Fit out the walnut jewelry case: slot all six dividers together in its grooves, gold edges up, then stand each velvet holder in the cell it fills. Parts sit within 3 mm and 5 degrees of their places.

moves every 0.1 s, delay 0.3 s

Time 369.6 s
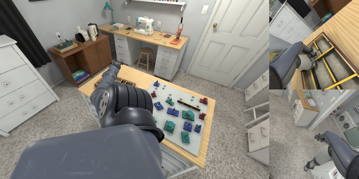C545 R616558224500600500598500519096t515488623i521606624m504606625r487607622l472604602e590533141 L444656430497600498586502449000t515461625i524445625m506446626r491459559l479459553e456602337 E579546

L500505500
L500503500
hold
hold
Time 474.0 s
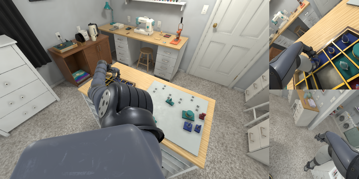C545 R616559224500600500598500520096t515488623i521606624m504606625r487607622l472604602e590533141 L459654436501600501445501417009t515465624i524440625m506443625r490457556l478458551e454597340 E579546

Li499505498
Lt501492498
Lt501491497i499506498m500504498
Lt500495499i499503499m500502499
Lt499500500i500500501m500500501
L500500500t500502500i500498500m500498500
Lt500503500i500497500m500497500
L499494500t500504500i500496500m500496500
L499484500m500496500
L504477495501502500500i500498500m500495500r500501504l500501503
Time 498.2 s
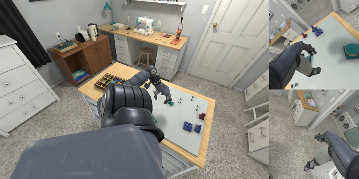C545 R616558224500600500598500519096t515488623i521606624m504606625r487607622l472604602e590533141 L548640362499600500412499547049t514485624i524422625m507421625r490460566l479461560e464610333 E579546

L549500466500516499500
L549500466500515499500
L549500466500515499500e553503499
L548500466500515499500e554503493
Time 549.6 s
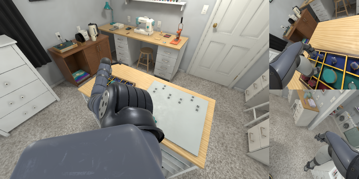C545 R616558224500600500598500519096t515488623i521606624m504606625r487607622l472604602e590533141 L448643433499600504524504403047t515484624i524422625m506422626r490460566l478461559e452606328 E579546

L532501460499527499500
L532500461499527500500
L532500461499526500500
L531501462499526499500
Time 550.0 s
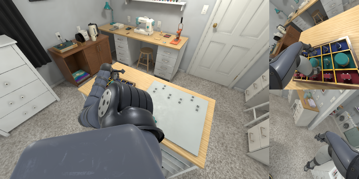C545 R616558224500600500598500519096t515488623i521606624m504606625r487607622l472604602e590533141 L464643415500600503485503401048t515485624i524422625m506422625r490460566l478461559e446611312 E579546

L531501462499527499500
L531500462499527500500
L531501462499526500500
L531501463499526500500
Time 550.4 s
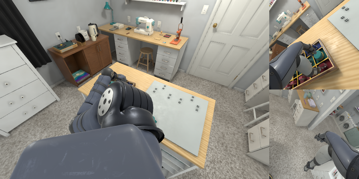C545 R616558224500600500598500519096t515488623i521606624m504606625r487607622l472604602e590533141 L478643398501600502448502415048t515485624i524422625m506422626r490460566l478461559e441610303 E579546

L531501462499526500500
L531500461499526500500e498498497
L532500460499526500500
L534500460499527500500
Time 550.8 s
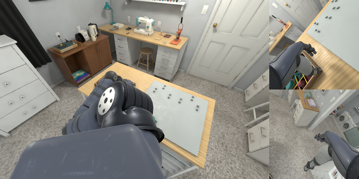C545 R616558224500600500598500520096t515488623i521606624m504606625r487607622l472604602e590533141 L491643381501600501419501441048t515485624i524422625m506422626r490460566l478461559e437607298 E579546

L535500459499527500500
L536500457500526500500
L536501456500525500500
L534504458499523500500
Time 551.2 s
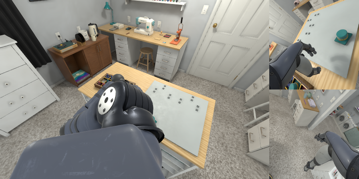C545 R616559224500600500598500519096t515488623i521606624m504606625r487607622l472604602e590533141 L505643364500600500403500477048t515485624i524422625m506422626r490460566l478461559e436606298 E579546

L531508462499520500500
L523511473500514499500e510508506
L513512484500508499500e508508500
L505508493
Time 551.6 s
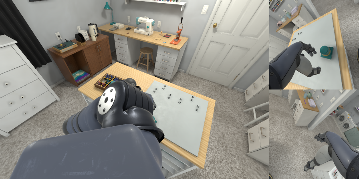C545 R616559224500600500598500519096t515488623i521606624m504606625r487607622l472604602e590533141 L521644345500600500401500515048t515485624i524422625m506422626r490460566l478461559e438607302 E579546

hold
L500500500499500500500
hold
hold
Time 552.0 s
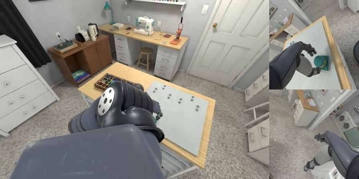C545 R616558224500600500598500519096t515488623i521606624m504606625r487607622l472604602e590533141 L528648337500600501404500529048t515485624i524422625m506422626r490460566l478461559e440609303 E579546

L500507500
L500512500501500501500
L500513500
L500511500
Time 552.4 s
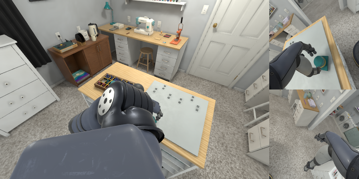C545 R616558224500600500598500520096t515488623i521606624m504606625r487607622l472604602e590533141 L528648337500600500404500529048t515485624i524422625m506422626r490460566l478461559e441609304 E579546

L500507499
hold
hold
hold
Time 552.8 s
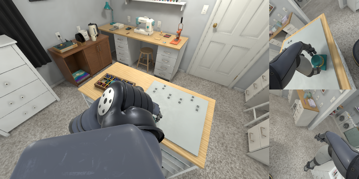C545 R616558224500600500598500520096t515488623i521606624m504606625r487607622l472604602e590533141 L528653337499600500404499529048t515485624i524422625m506422626r490460566l478461559e441610303 E579546

Lt500494500i500505500m500505500
hold
Lm500505500
Lt500496500i500504500m500505500
Lt500501500i500504500m500506500
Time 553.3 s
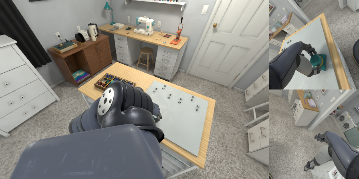C545 R616558224500600500598500520096t515488623i521606624m504606625r487607622l472604602e590533141 L528654336499600501404499529043t515482624i524424625m506424626r490460566l478461559e441610302 E579546

Li500504500m500500499
Lt500496500i500501500m500501499
Lt501490499m500502499r500500498l501500498
Lt501486497i499502499m500506498r500500497
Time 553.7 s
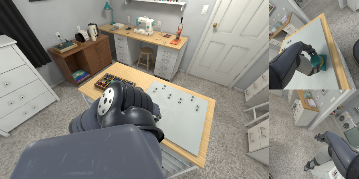C545 R616558224500600500598500519096t515488623i521606624m504606625r487607622l472604602e590533141 L528654336499600501404499529037t515481624i524428625m506429626r490460566l478461559e441610302 E579546

Lt501488498i499504499l501500497
Li499506499m500508498r500500497
Lr500500497l501500498
Lt500489498l500500498
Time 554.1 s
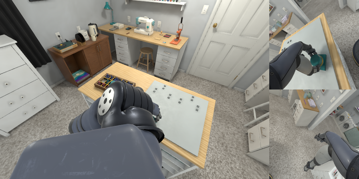C545 R616558224500600500598500520096t515488623i521606624m504606625r487607622l472604602e590533141 L528654336499600501404499529035t516478624i524427625m506428625r490460564l479460558e441610302 E579546

Lm500506498r500500497l500500498
hold
L499495501r500499497l500499498
L498486503500499500500
L491478510500495500500
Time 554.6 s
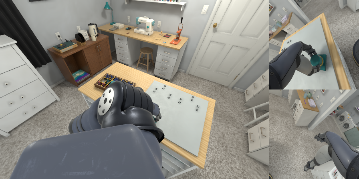C545 R616558224500600500598500519096t515488623i521606624m504606625r487607622l472604602e590533141 L528654336499600501404499529035t515479624i523428625m506429625r490460560l479460555e441610302 E579546

L479472521500490500500r500499498l500499498
L468472531500486500500
L462477538500482500500e488489491
L458483542500478500500r499498499e491492489
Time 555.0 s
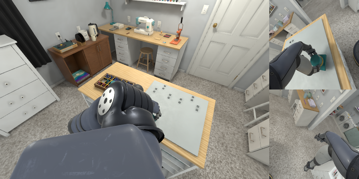C545 R616558224500600500598500520096t515488623i521606624m504606625r487607622l472604602e590533141 L526648339499600501403499526035t515479624i524428625m506429625r490459558l479459553e440609303 E579546

L457488543500476500500
L457492544500475500500
L457496545500474501500
L457498545500474501500
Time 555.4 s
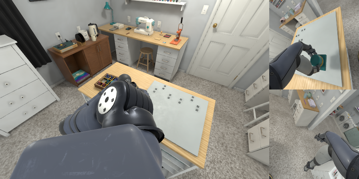C545 R616559224500600500598500520096t515488623i521606624m504606625r487607622l472604602e590533141 L510638354500600500400500500035t515479624i524428625m506429625r490458556l478459551e435604300 E579546

L457499544501474501500
L457500543501473501500
L458500543501473500500
L458500544500473500500
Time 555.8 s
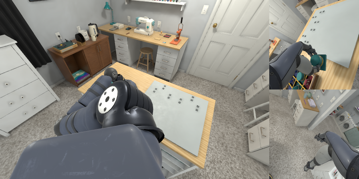C545 R616559224500600500598500520096t515488623i521606624m504606625r487607622l472604602e590533141 L491636373500600499408499462035t515479624i524428625m506429625r490457556l478458551e432602299 E579546

L458501544500473501500
L458501545501473501500
L457501545501473501500
L457500545501474501500
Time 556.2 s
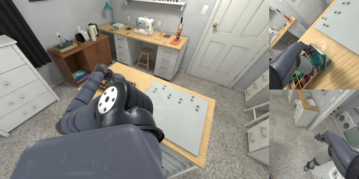C545 R616559224500600500598500520096t515488623i521606624m504606625r487607622l472604602e590533141 L472636392500600499430499428035t515479624i523428625m506429625r490457556l478458551e433601303 E579546

L457500545500475501500
L457500545500476501500
L457500545501477501500
L462505541501480501500
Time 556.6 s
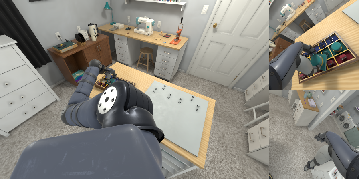C545 R616559224500600500598500520096t515488623i521606624m504606625r487607622l472604602e590533141 L453636411500600499464499407035t515479624i523428625m506429625r490457556l478458551e434599312 E579546

L469514533501484501500
L479521522500490502500
L491523511500495502500
L498518504
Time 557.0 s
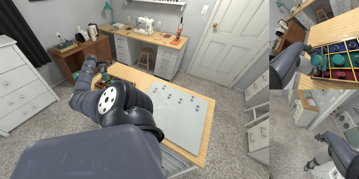C545 R616559224500600500598500520096t515488623i521606624m504606625r487607622l472604602e590533141 L435637430501600499497499400035t515479624i523428625m506429625r490457556l478458551e439594327 E579546

L500509500
hold
hold
hold
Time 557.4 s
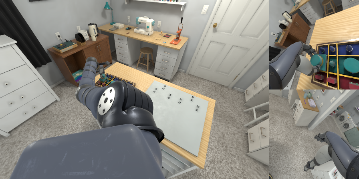C545 R616559224500600500598500520096t515488623i521606624m504606625r487607622l472604602e590533141 L429646436500600498507498400035t515479624i523428625m506429625r490457556l478458551e443593334 E579546

L501502499500500501500
L501504499
L500504499500499501500
L499504500
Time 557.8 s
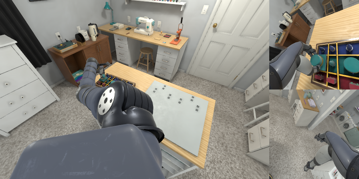C545 R616559224500600500598500519096t515488623i521606624m504606625r487607622l472604602e590533141 L429646436500600499507499400035t515479624i523428625m506429625r490457556l478458551e444593334 E579546

L500504500
L500504500
hold
hold
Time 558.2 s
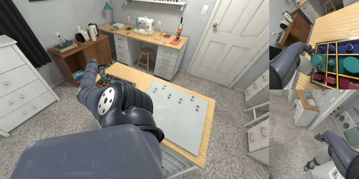C545 R616559224500600500598500520096t515488623i521606624m504606625r487607622l472604602e590533141 L429648436498600499508499400035t515479624i523428625m506429625r490457556l478458551e444594334 E579546

hold
L500501499
L500503499
L500505500
L500506500
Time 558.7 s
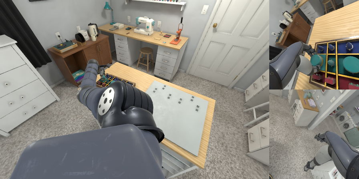C545 R616559224500600500598500520096t515488623i521606624m504606625r487607622l472604602e590533141 L429649436498600499508499400035t515479624i523428625m506429625r490457556l478458551e444594334 E579546

L500505500
L500505500
L500505500
L500505500
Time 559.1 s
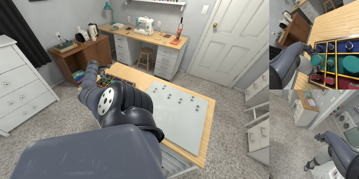C545 R616559224500600500598500520096t515488623i521606624m504606625r487607622l472604602e590533141 L429651436498600499508499400035t515479624i523428625m506429625r490457556l478458551e445594334 E579546

L500505500
L500504500
L500502500
hold
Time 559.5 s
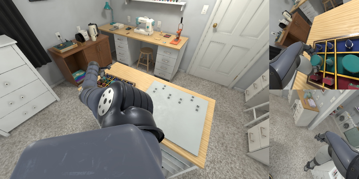C545 R616559224500600500598500520096t515488623i521606624m504606625r487607622l472604602e590533141 L429653436498600499508499400035t515479624i523428625m506429625r490457556l478458551e446595335 E579546

L500501500
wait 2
Lt500494499i500502499m500503499
L500500500t501500500i500501500m500501500
Lt500502500i500498500m500499500
L500498500t500503500i500497500m500497500
L500490500t500503500i500496500m500496500
L499481500501500499500t500504500i500495500m500495500r500501502l500501501
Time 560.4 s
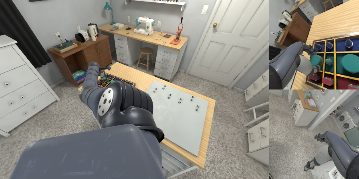C545 R616559224500600500598500519096t515488623i521606624m504606625r487607622l472604602e590533141 L429654436498600499508499400036t515480624i524428625m506429625r490457556l478458551e446595335 E579546

L499473499t500503500m500496500r501503503l501503503
L499471499501500499500r500502506l501502505
L500480500r500501504
Lr500500503
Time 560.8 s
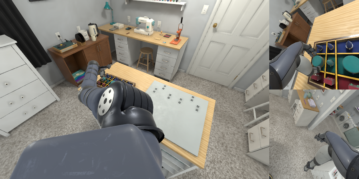C545 R616559224500600500598500519096t515488623i521606624m504606625r487607622l472604602e590533141 L429650436499600500508500400044t515483624i524424625m506425625r490457556l478459551e445594334 E579546

Lr500500502l500500502
Lr500500502
Lr500500502l500500502
Lr500500502
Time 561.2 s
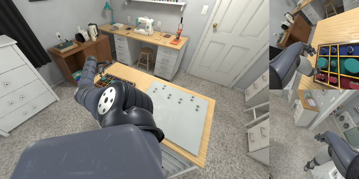C545 R616559224500600500598500519096t515488623i521606624m504606625r487607622l472604602e590533142 L428642436500600500508500400048t515485624i524422625m506422625r490460561l479461556e442593333 E579546

L500493496t500508500i500492500m500491500r500500502l501500502
L501481492t500517500i500483500m500483500r500500502
L503472481t500524500i500476500m500476500
L505470467t500520499m500479500
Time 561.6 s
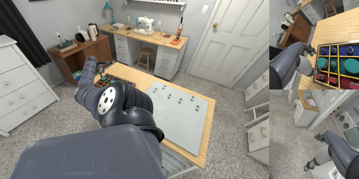C545 R616559224500600500598500520096t515488623i521606624m504606625r487607622l472604602e590533141 L429642436500600500508500400048t515485624i524422625m506422625r490460564l478461558e442593333 E579546

L507473456t500512498
L508479450499500499500i500496499e486512458
L508486450i500498499m500499500
L508492454
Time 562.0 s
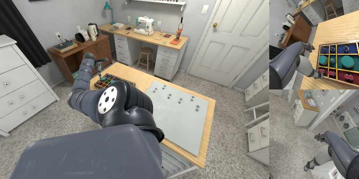C545 R616559224500600500598500520096t515488623i521606624m504606625r487607622l472604602e590533141 L430632427499600501508501400095t515508624i524398625m506399626r490460566l479461559e436593324 E579546

L507496462
L505499472
L503500484
L501501494
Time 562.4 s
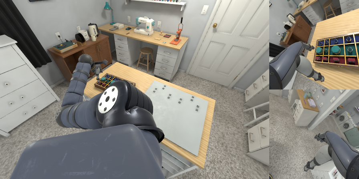C545 R616559224500600500598500519096t515488623i521606624m504606625r487607622l472604602e590533142 L434625407500600501508501400096t515512623i524397625m506394625r490460566l479461559e431598306 E579546

L501501499
hold
L500500500
hold
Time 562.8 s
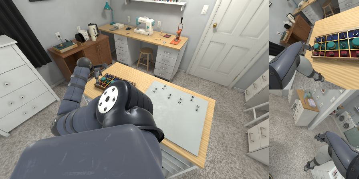C545 R616558224500600500598500519096t515488623i521606624m504606625r487607622l472604602e590533142 L435624399500600500508500400096t515512623i524398626m506394625r490460566l479461559e431600299 E579546

hold
hold
hold
hold
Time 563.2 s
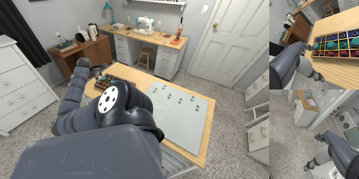C545 R616558224500600500598500520096t515488623i521606624m504606625r487607622l472604602e590533141 L435625399500600500508500400096t515512623i524398626m506394625r490460566l479461559e431600298 E579546

hold
hold
hold
hold
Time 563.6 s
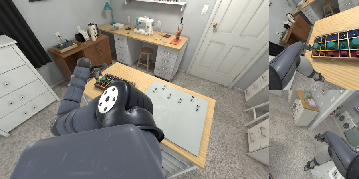C545 R616559224500600500598500519096t515488623i521606624m504606625r487607622l472604602e590533141 L435625399500600500508500400096t515512623i524398626m506394625r490460566l479461559e431600298 E579546

done
